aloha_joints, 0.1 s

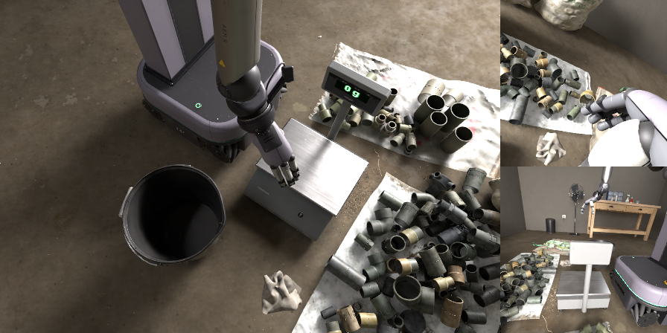R joints 128 13 -16 123 -13 34 28, 441 -272 541, 7 19 -98, 87 -49 -3, 78, tips 13 -6 104, 18 84 106, 3 85 105, -11 85 102. Torso joints 488. Camera 541 -517 1136, -23 30 -93, 82 57 -1
[2.229, 0.227, -0.272, 2.145, -0.222, 0.585, 0.488, 0.97, 0.013, -0.006, 0.104, 0.018, 0.084, 0.106, 0.003, 0.085, 0.105, -0.011, 0.085, 0.102, 0.488]

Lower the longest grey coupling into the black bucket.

[2.192, 0.189, -0.220, 1.973, -0.042, 0.439, 0.581, 0.96, 0.013, -0.005, 0.104, 0.018, 0.084, 0.105, 0.003, 0.085, 0.105, -0.011, 0.085, 0.102, 0.488]
